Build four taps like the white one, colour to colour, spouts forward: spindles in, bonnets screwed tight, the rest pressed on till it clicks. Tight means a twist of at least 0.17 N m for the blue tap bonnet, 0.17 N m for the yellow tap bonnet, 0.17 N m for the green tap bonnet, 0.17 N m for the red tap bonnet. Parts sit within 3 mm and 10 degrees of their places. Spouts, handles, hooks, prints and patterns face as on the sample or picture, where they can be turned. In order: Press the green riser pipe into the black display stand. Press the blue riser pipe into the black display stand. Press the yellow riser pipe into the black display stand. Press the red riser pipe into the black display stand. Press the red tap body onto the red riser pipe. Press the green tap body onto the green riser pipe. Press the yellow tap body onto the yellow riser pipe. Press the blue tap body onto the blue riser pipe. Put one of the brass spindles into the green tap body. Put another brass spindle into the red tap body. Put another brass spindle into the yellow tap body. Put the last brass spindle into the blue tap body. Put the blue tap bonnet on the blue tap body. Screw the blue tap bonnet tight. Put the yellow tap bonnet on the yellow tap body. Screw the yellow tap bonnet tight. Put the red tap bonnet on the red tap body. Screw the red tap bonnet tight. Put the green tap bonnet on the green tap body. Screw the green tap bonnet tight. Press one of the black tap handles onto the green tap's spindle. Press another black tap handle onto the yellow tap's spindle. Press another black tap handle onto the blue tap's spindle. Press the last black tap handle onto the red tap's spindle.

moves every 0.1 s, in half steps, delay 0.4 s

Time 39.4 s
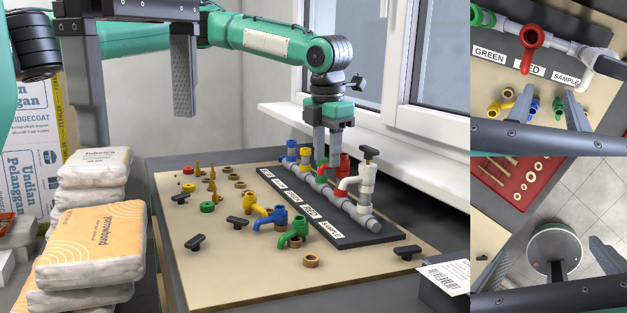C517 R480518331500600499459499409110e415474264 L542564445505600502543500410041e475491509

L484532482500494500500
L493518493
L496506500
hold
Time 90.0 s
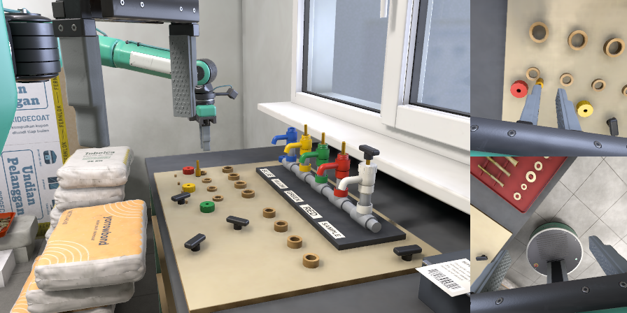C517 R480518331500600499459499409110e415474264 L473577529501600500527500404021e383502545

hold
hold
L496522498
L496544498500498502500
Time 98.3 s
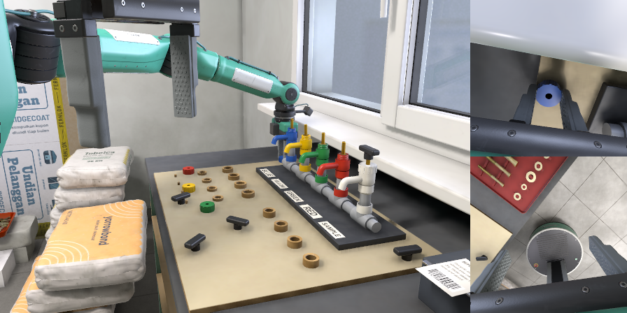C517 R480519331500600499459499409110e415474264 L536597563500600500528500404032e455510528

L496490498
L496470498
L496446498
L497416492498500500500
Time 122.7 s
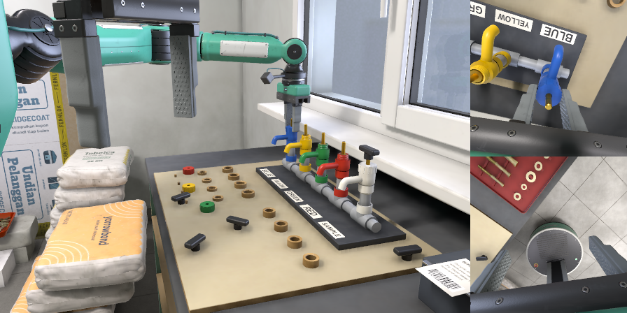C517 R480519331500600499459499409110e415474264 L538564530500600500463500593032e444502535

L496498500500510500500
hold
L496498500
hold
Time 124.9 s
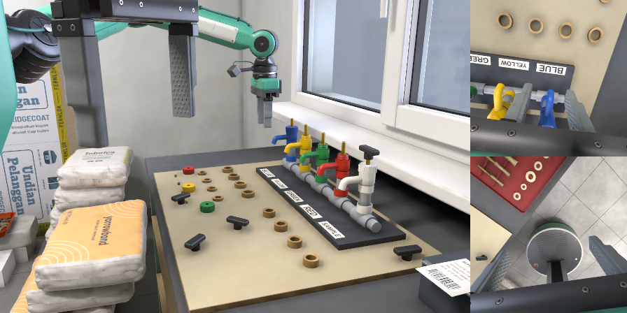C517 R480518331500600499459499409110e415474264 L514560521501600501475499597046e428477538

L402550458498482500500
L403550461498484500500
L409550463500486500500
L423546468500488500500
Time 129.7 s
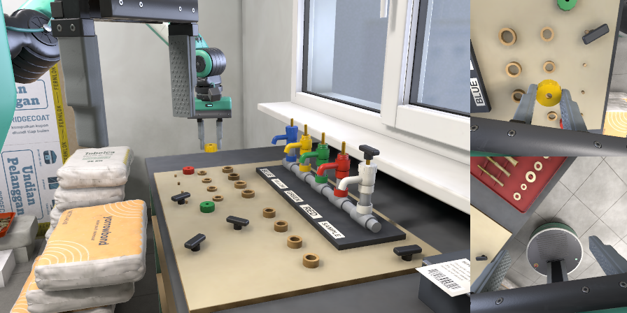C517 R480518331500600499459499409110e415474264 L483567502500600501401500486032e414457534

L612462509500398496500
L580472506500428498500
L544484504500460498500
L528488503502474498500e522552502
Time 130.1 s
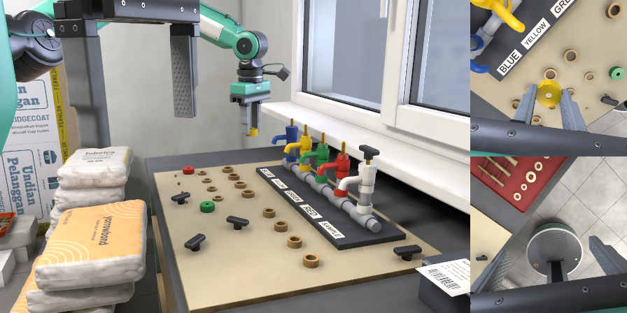C517 R480519331500600499459499409110e415474264 L510558504499600500445500416032e427466535

L524488500502478500500
L528490499500480500500e528586501
L528492503500478498500e530630499
L525494506500476498500e536678483
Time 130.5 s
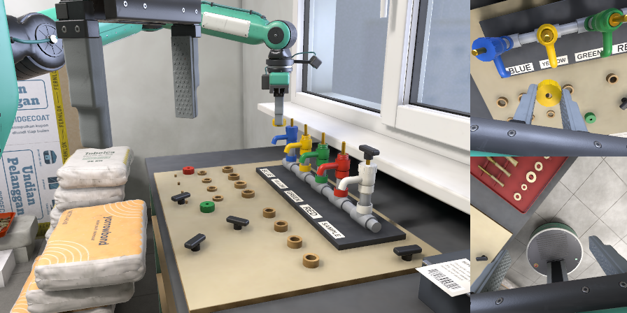C517 R480519331500600499459499409110e415474264 L526553506500600500490500400032e438479535

L529494507500472500500e548668460
L540492500502472500500e561610446
L542492498502476500500e559558449
L530496497502486500500e537520469
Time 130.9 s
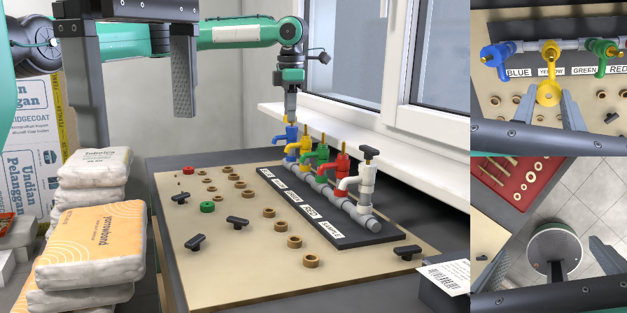C517 R480519331500600499459499409110e415474264 L533551507500600500508500400032e443498535

L514502499e517500488
hold
hold
hold
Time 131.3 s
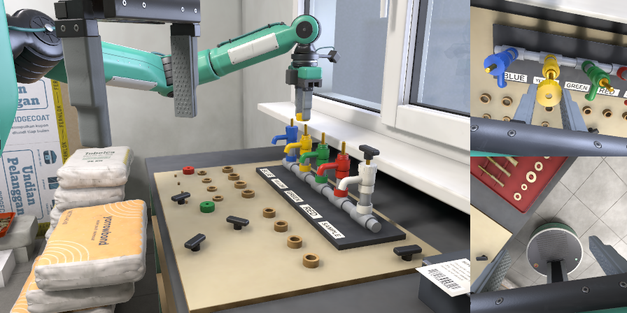C517 R480519331500600499459499409110e415474264 L542550507499600500527500404032e454523527

hold
hold
hold
hold
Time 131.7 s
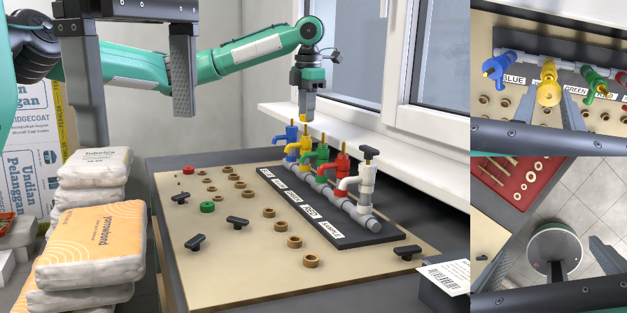C517 R480518331500600499459499409110e415474264 L543551508500600501528501404032e456523526

L494496499
hold
hold
L500510500498500498500e498496502
L502524500e495490506
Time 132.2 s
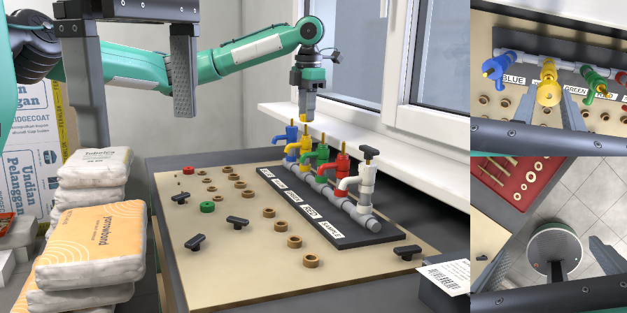C517 R480519331500600499459499409110e415474264 L543551507500600501528501404032e456523526

L500526502
L498524500500500498500
L496524498
L496528500
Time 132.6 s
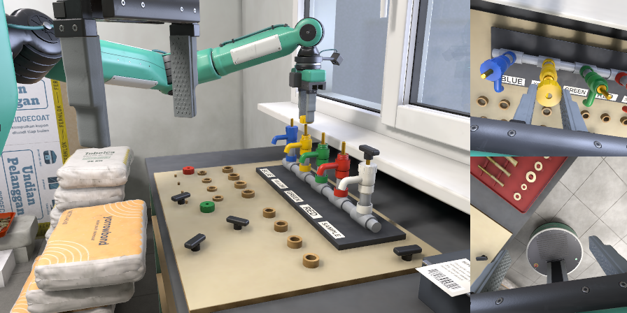C517 R480519331500600499459499409110e415474264 L543553507500600500528500404032e455522526

L498538500
L498546500500508502500
L498544500500548504500
L498536500502590502500
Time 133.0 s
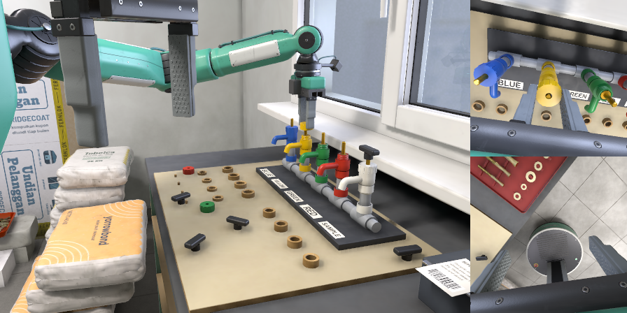C517 R480518331500600499459500409110e415474264 L544556508502600500528499404032e454521528

L500536500502610502500
L500536500500614502500
L500512500500614502500
L496512498502614502500
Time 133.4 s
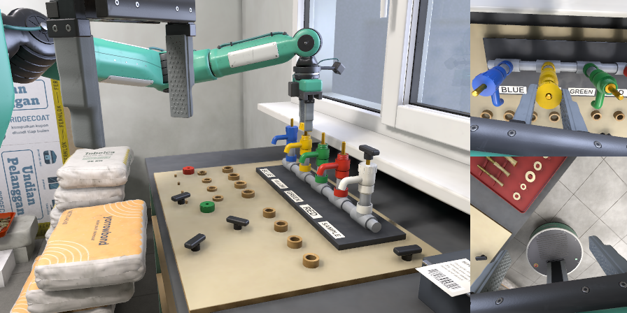C517 R479519331500600500459500409110e415474264 L543558507502600500504499400032e453521528

L494512495500614502500
L492514495500614502500
L492512495502616502500
L492512495504616502500
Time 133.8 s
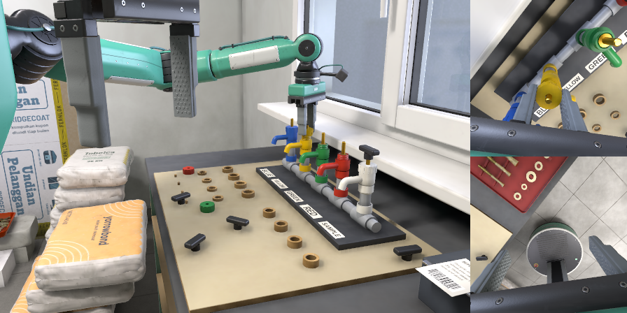C517 R480519331500600499459499409110e415474265 L544561508502600500427501432032e453520528

L492512497502614502500
L492510499502614504500
L492510501504614502500
L492508501504614500500
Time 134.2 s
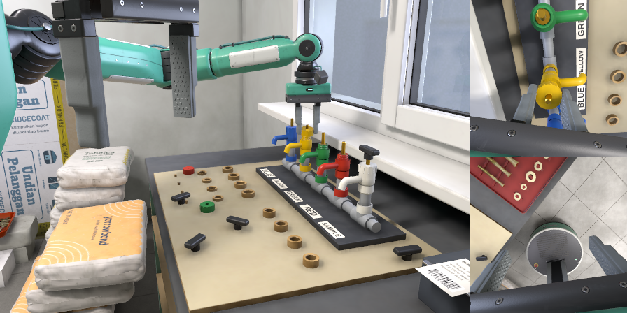C517 R480519331500600499459499409110e415474264 L544561508502600499401502511032e453519528

L494508501502614500500
L494508503502608500500
L494508503504568500500
L496508504
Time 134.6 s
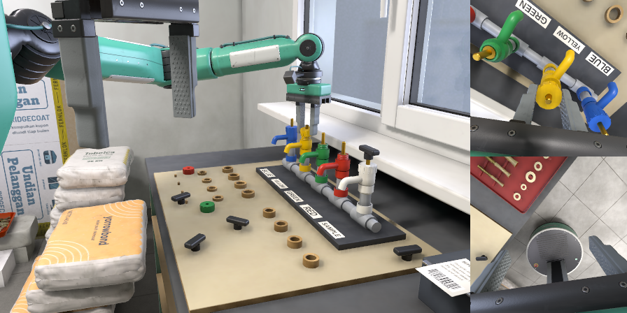C517 R480519331500600499459499409110e415474264 L544561507501600499443501582032e453518528

hold
hold
L498498500500500500500
hold
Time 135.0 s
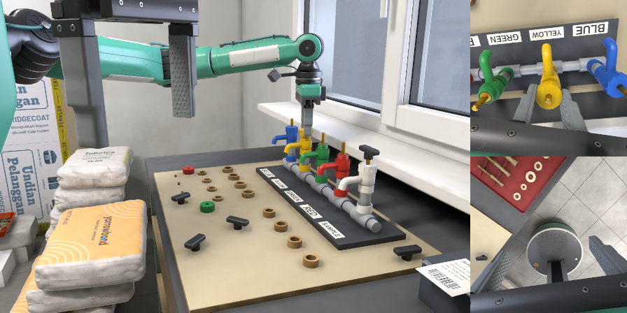C517 R480518331500600499459499409110e415474264 L544561507500600500501500600032e453517529

hold
hold
L496496498500500500500
hold
hold
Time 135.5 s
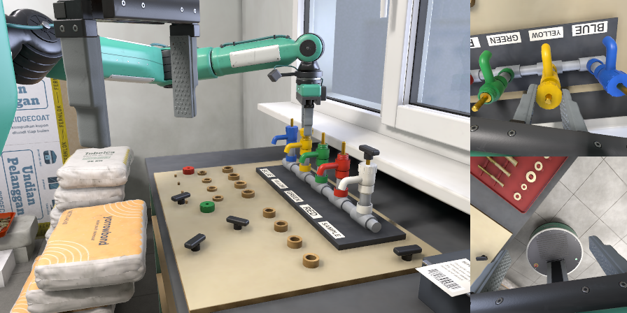C517 R480519331500600499459499409110e415474264 L544561507500600499502501600032e453518528

hold
L496496500500500500511
hold
hold
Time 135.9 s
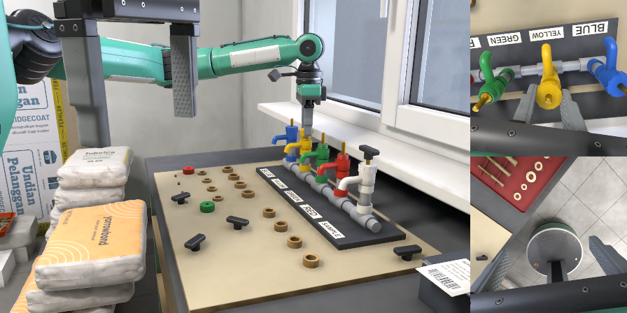C517 R480519331500600499459499409110e415474264 L544561507500600499502501600032e453518528

hold
L498498500502490498500
L498500502502446498500
L496500504500404498500
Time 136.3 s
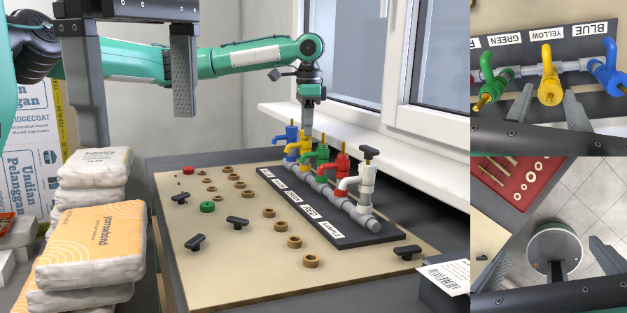C517 R480518331500600499459499409110e415474264 L544561507500600499502501600043e453518528

L496500502500388500500
L496498500500384500500
L496498500500384500500
L496498500500384500500
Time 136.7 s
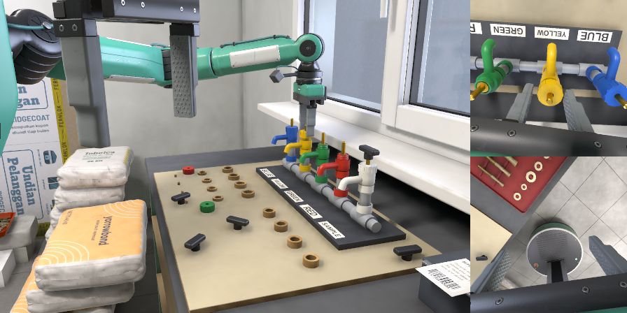C517 R480519331500600499459499409110e415474264 L544561507501600500474500597043e453518528

L496498498500384500500
L498496498500384500500
L498498500500384500500
L496498500500384500500
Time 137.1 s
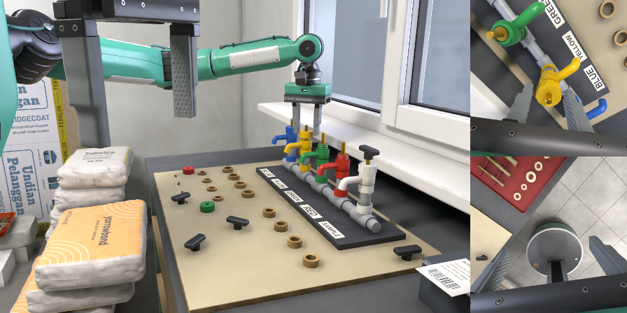C517 R480519331500600499459499409110e415474264 L544561508500600500409500541043e453519528

L496498500500384500500
L496498500500386500500
L496496498500386500500
L496498498500384500500
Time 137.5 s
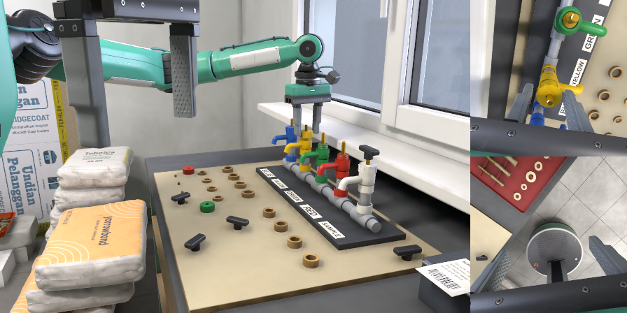C517 R480519331500600499459499409110e415474264 L544561507501600500411500455043e453521528

L496498498500384500500
L496498500500384500500
L498496500500384500500
L498498500500384500500e507514491
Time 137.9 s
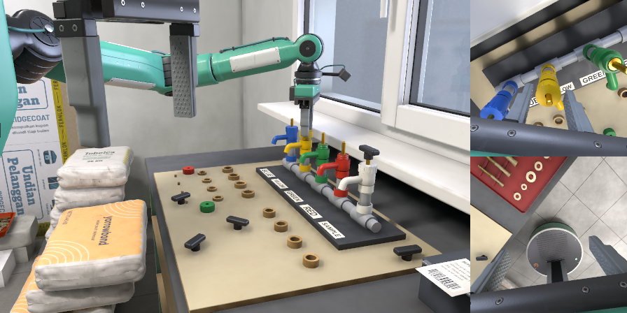C517 R480519331500600499459499409110e415474264 L544561507501600500477500403043e453523527

L496498500500384500500
L496496500500384500500e502498498
L496496498500384500500
L496496500500384500500
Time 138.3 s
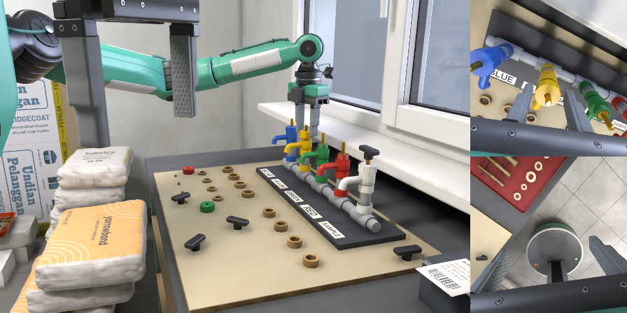C517 R480519331500600499459499409110e415474264 L544561507500600500561500421043e454526526

L496500498500384500500e505510494
L496498500502384500500e502490502
L496496500502386498500
L496496500500396498486
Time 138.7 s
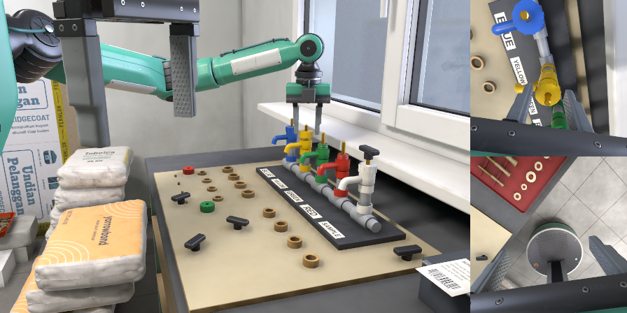C517 R480518331500600499459499409110e415474264 L544561507500600500600500498043e454526526

L496498498500438500500
L498498500500480500500
L496498498
L496498498500510500500
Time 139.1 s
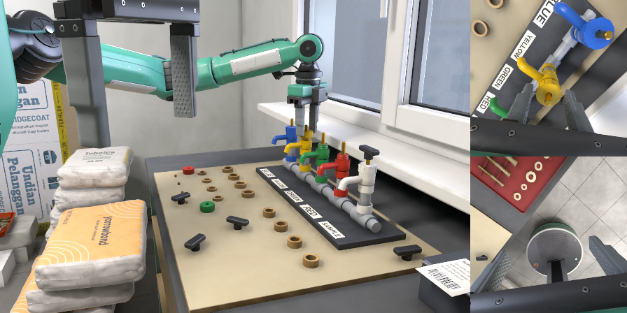C517 R480519331500600499459499409110e415474264 L544561507501600500566499575042e454526526

L496498500500552500500
L496498500500596500500
L496498500500614500500
L496498500500616500500
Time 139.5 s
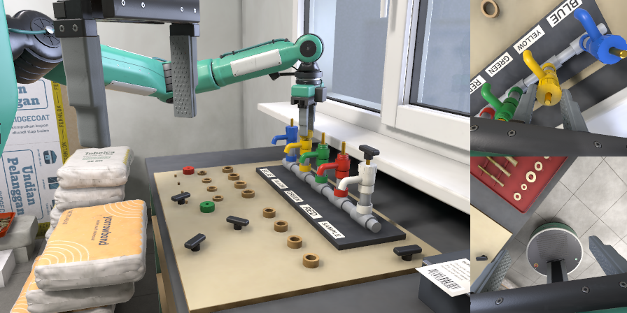C517 R480519331500600499459499409110e415474264 L544561508501600500553499585033e454527525

L496498500500616500500
L498498500500616500500
L498498500500616500500
L498498500500616500500
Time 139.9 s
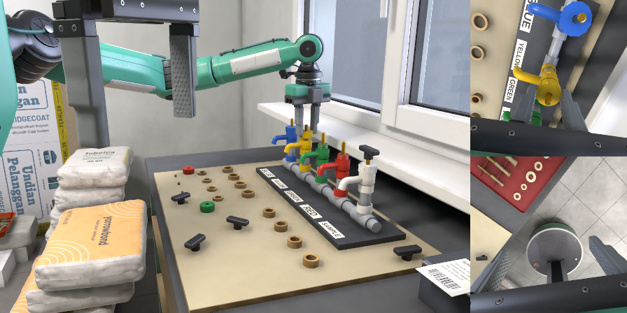C517 R480519331500600499459499409110e415474264 L544561507500600500595500530033e454525526

L498498500500616500500
L498498500500616498500
L498498500500616498500
L498498500500614500500
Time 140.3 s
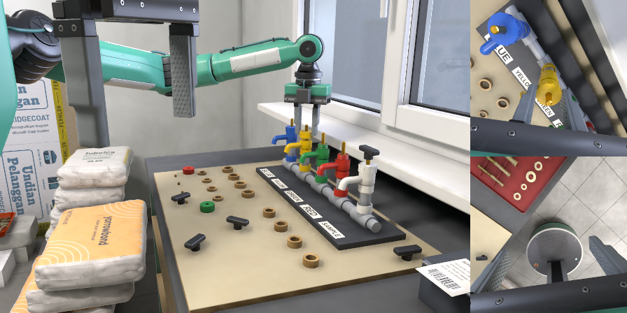C517 R480519331500600499459499409110e415474264 L544561507500600500584500445033e454523527

L498498500500616500500
L498498498500616500500
L498498498500616500500
L498498498500616500500
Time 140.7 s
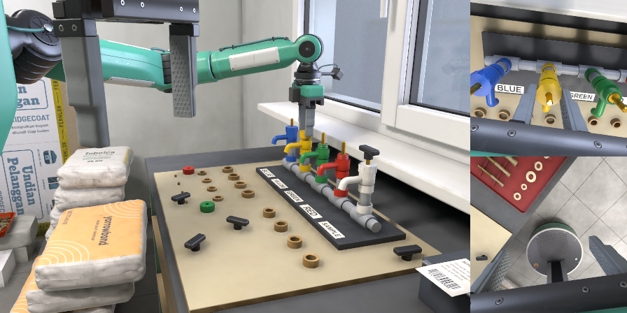C517 R480519331500600499459499409110e415474264 L543561508500600500510500401033e453521528

L498498498498616500500
L498498498498616500500
L498498498500616500500
L496498498500616500500
